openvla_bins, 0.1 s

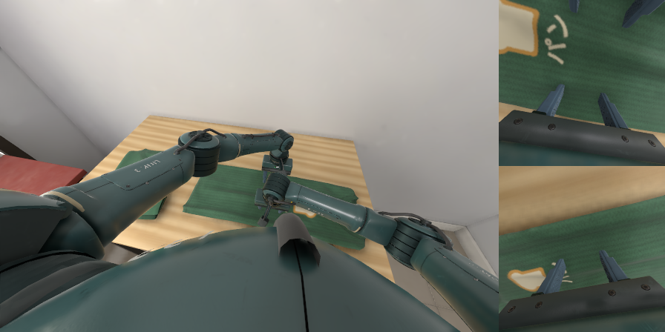R 78 158 624, 3 49 87, -98 -16 13, 64. L 103 64 707, -4 72 69, -98 -16 12, 64. Base. Head 12 50. Camera 623, 0 -64 -77

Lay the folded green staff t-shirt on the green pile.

128 129 130 128 128 128 148 128 130 130 128 128 128 149 128 128 128 128 128
